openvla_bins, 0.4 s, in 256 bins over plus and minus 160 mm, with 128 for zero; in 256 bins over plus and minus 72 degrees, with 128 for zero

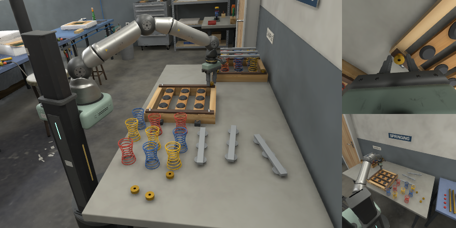R 231 -179 1439, 7 87 48, -75 36 -55, 39. Base. Camera 628, -6 -87 -48

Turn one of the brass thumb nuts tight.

128 128 128 122 49 83 91 128 128 128
